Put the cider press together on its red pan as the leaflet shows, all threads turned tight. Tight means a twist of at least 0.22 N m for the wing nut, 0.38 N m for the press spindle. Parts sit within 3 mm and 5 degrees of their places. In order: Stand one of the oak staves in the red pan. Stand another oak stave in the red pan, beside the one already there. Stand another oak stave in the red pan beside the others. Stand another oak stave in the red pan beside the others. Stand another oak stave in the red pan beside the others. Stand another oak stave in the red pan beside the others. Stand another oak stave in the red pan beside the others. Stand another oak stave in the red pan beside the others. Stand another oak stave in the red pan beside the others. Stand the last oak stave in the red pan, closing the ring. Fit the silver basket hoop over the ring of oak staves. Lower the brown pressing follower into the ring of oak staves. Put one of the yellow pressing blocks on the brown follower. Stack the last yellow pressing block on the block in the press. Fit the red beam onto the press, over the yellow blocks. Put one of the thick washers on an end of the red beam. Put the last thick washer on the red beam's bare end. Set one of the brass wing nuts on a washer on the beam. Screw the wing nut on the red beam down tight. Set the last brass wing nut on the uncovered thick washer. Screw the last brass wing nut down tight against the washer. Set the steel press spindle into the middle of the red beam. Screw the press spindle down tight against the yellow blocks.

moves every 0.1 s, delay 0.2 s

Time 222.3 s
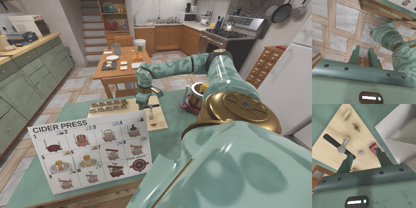C542 R476611359490599497480495402068e552539355 L394559218499600500596501527027e397517147 E442542

R432512480502483504500e435504504
R433513480502483504500e436506499
R438512481502485504500
R444510483502487504500
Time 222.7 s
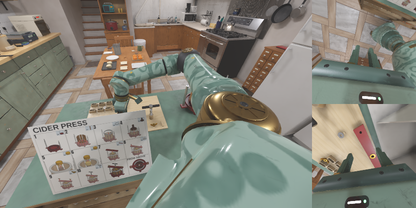C542 R448616351486599497505498400068e525539357 L394559218499600500596501527027e397517147 E442542

R461511488501491503500
R479513493501495502500
R492509498
R497504500501499501500
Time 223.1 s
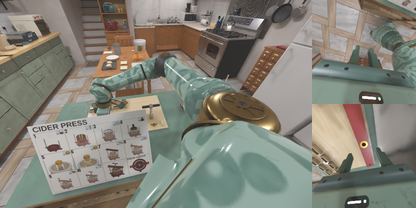C542 R432620346484599496518499402068e509542354 L394559218500600500596500527027e397517147 E442542

R499501500
hold
hold
hold
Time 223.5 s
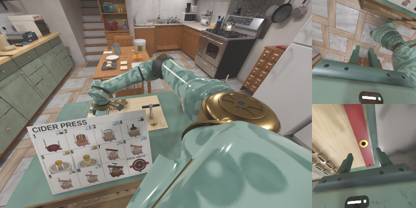C542 R431622346483599497519500402068e508543354 L394559218500600500596500527027e397517147 E442542

R499507500500499500500
R498515499
R498525499500499500500
R498531499500499501500
R499533499
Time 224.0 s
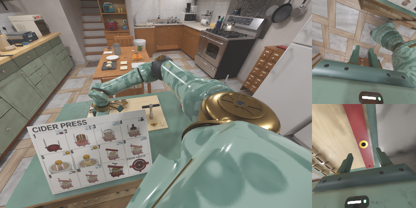C542 R430628346484599497521500402068e506546353 L394559218500600500596500527027e397517147 E442542

R500530500
R501523500500500500500
R500515500
R500507500
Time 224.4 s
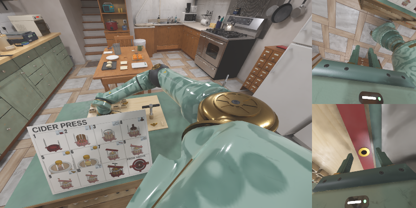C542 R430639346483599496521500402068e504554351 L394559218500600500596500527027e397517147 E442542

hold
hold
R501501499500500500460
R501501499500500500460
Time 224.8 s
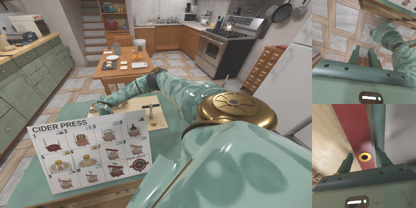C542 R430642346483599497521500402068e503554351 L394559218500600500596500527027e397517147 E442542

R501501499499500500460
R501501499499500500490
R501501499499500500490
R501501499499500500490
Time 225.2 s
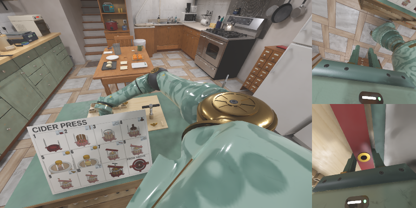C542 R430642346483598497521500402044e503555351 L394559218500600500596500527027e397517147 E442542

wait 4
R501491499
R502480499
R508462503500501500500
R519449508500503500500
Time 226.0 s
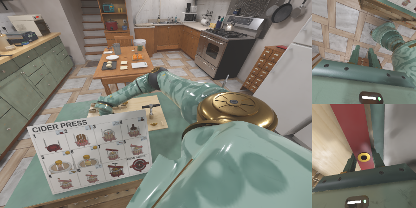C542 R431637345483599496521500402044e505553351 L394559218500600500596500527027e397517146 E442542

R537451515500507499500
R553462521500511499500
R562470525500512499500
R563470525500512499500
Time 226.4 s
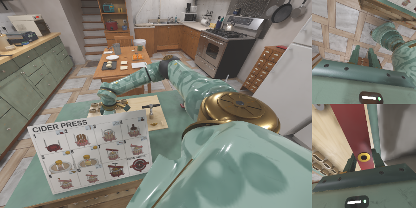C542 R444622351484599498512500401044e521543357 L394559218500600500596500527027e397517147 E442542

R562470525500513499500
R561470524500513499500
R562470525500512499500
R562470525500512499500
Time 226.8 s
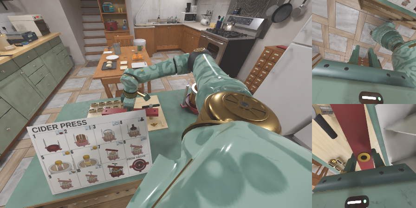C542 R470611361484599501494500400044e549538356 L394559218500600500596500527027e397517146 E442542

R562471525500513500500
R562470525500513500500
R562470525500512500500
R562470525500512500500
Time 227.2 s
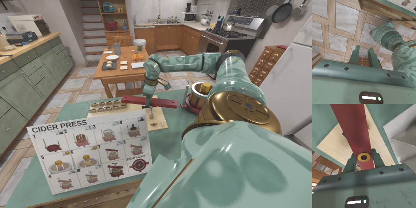C542 R496599371485599503477500403044e572539346 L394559218500600500596500527027e397517146 E442542

R562471525501513500500e534505473
R562471525501513500500e529505475
R562470525501513500500e521504478
R562470525501513500500
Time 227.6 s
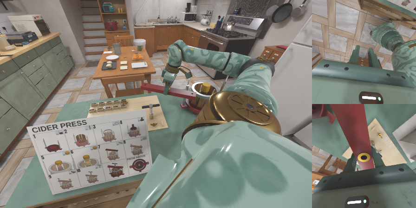C542 R522588382486599506460500408044e587541335 L394559218500600500596500527027e397517146 E442542

R562471526501513500500
R562471526501513501500
R562470526501513501500
R563470525501513500500e503489496
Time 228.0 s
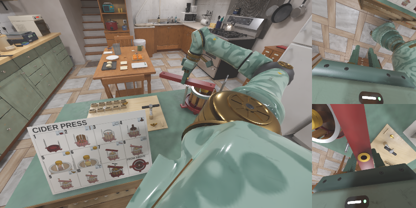C542 R551576393487599509443499418044e593539328 L394559218500600500596500527027e397517146 E442542

R563472525501513500500
R561479525501512501500
R550501521502510500500
R536523515502508500500
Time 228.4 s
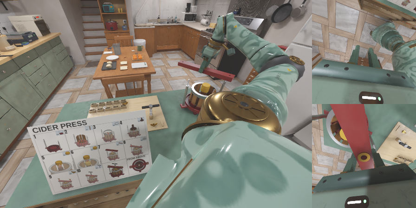C542 R573568402487599510431499428044e592534328 L394559218500600500596500527027e397517146 E442542

R519529507
R508522501e501513500
R501510499e500509500
Re500501500
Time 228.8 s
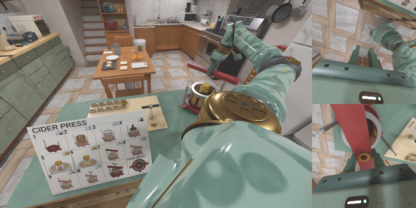C542 R583579406488598513426500433044e592538328 L394559218500600500596501527027e397517146 E442542

hold
hold
hold
hold
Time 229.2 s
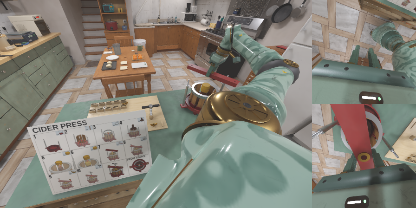C542 R583580406488598513426500433044e592539328 L394559218500600500596501527027e397517146 E442542

R500496498
hold
hold
R500497498
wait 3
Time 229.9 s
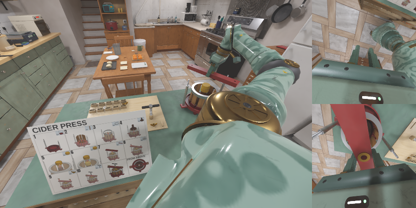C542 R583580406488598513426500433044e593539328 L394559218500600500596501527027e397517146 E442542

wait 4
R500497499500496500500
R499497499500491499500
R499497499500484499500
R500498499500477498500
R500498499500472498500
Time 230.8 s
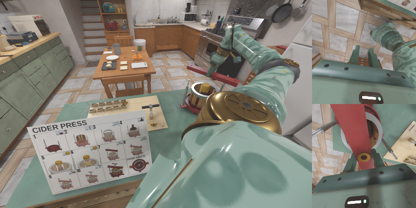C542 R583580406488599511433500426044e592537328 L394559218500600500596501527027e397517146 E442542

R500498499499469499500e491494509
R500498499500467500500
R499498500500467500500
R500498499500470500500
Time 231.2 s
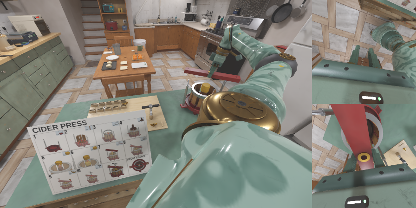C542 R583580406485599503476499403044e589535332 L394559218500600500596501527027e397517146 E442542

R499498499500475501500
R500498499501482501500
R500498499501489501500
R501497499500494500500
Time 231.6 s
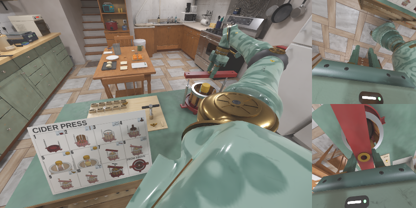C542 R583581406484599497512499401044e585533336 L394560218500600500596501527027e397517146 E442542

hold
hold
hold
hold
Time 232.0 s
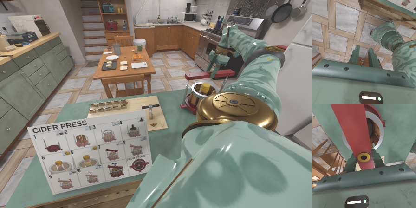C542 R583581406484599496520499402044e585532336 L394559218500600500596501527027e397517146 E442542

hold
R500497499500499500500
hold
hold
hold
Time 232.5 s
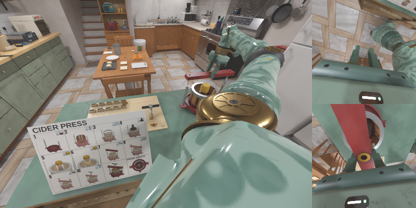C542 R583581406484599495521499402044e584532337 L394559218500600500596501527027e397517146 E442542

R500498497
R500499497
R500500497500501500500
R500501498
R500502499
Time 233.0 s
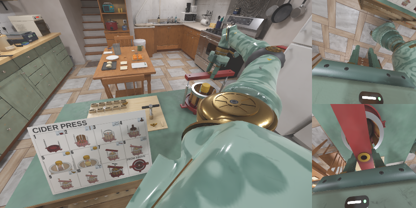C542 R583582405484599495520499402044e585532336 L394559218500600500596501527027e397517146 E442542

R500502499
R500502499
R500502499
R500500499
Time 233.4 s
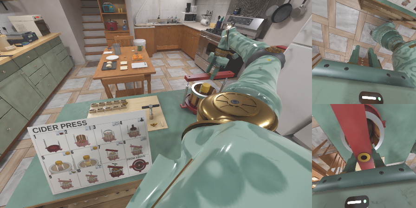C542 R583584405484599495520498402044e585533336 L394559218500600500596501527027e397517146 E442542

hold
hold
R500503499e500506501
R500510499
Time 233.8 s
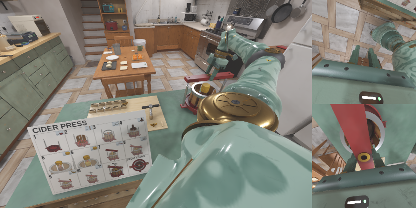C542 R583585405484599495520498402044e585533336 L394559218500600500596501527027e397517146 E442542

R500515499
R501514499
R501511499
R500506499
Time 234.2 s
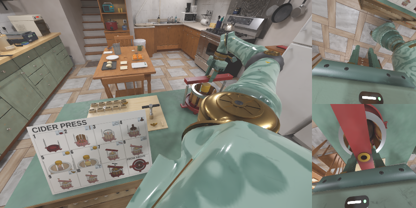C542 R583590405484599495520498402044e586536336 L394559218499600500596501527027e397517146 E442542

R500502499
hold
hold
hold
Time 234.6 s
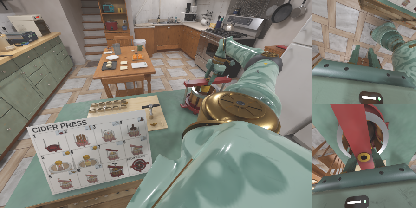C542 R583593405484599495520499402044e586536336 L394559218500600500596500527027e397517147 E442542

R500497500
hold
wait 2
R500500499501500500518
hold
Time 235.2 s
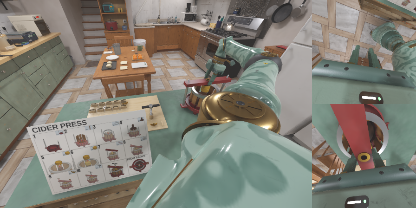C542 R583593405484599495520498402044e585536336 L394559218500600500596501527027e397517146 E442542

hold
hold
hold
R501493499
R500484499
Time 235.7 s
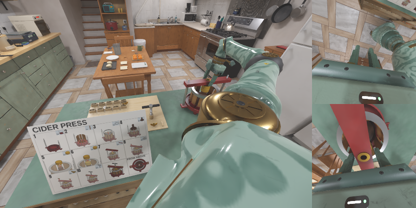C542 R583593405484599496520499402062e586536336 L394559218500600500596500527027e397517147 E442542

R496472494499500499500
R490462488
R479471475500500498500e519491480
R466490461501500496500e527502469
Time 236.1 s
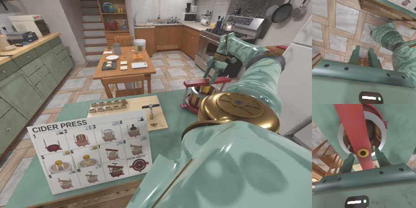C542 R582585404485599495520498402062e588532333 L394559218500600500596501527027e397517147 E442542

R457506453500500496500e525510469
R453513452500500496476e518512475
R448517456500500496500e509512487
R444518462500500496500e500511500
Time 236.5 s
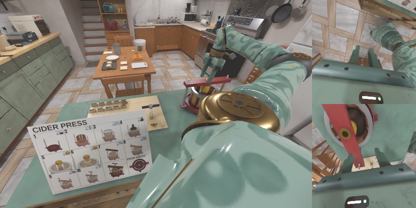C542 R568581389491600497520499402062e597535322 L394559218500600500596500527027e397517147 E442542

R440517472500500496500e490509515
R437518480500500496500e481507527
R434517488500500496500e471504537
R433517493500500495500e462502543
